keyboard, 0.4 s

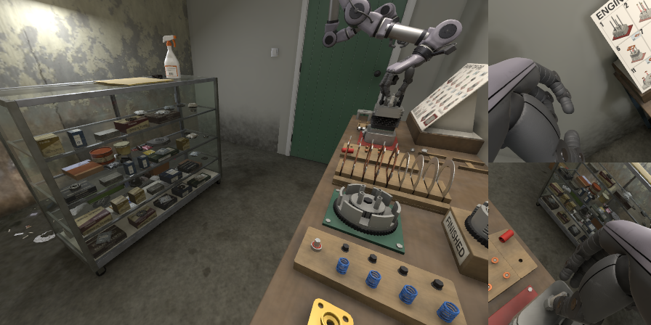R 579 121 825, 0 100 -1, -98 0 18, 19, tips 15 30 124, 22 64 125, 5 64 125, -11 40 66, -27 38 59. L 925 -54 1410, 0 100 0, -86 0 51, 10, tips 16 -29 108, 22 -64 110, 5 -44 74, -11 -40 66, -27 -38 59. Base. Camera 1143, 0 46 89, 100 -1 0

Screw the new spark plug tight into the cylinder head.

R> d6 f13 w2 e1
